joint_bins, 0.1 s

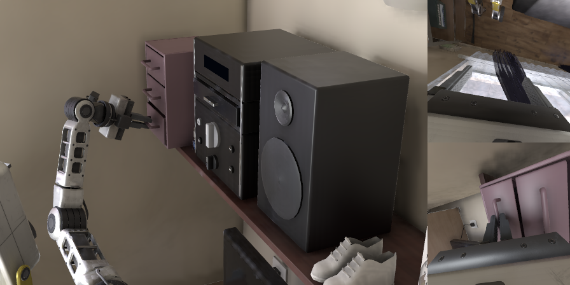R joints 98 -8 19 72 95 94 -76, 471 -445 623, 24 -89 -38, 0 -39 92, 7. L joints 166 17 -147 60 -24 115 -160, 376 222 580, 0 0 -100, 0 100 0, 110. Torso joints 470. Camera -1048 -1 1208, 85 -36 -38, -39 -92 0

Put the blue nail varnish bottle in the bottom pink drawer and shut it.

128 127 127 128 127 129 128 0 128 128 128 128 128 128 128 255 128
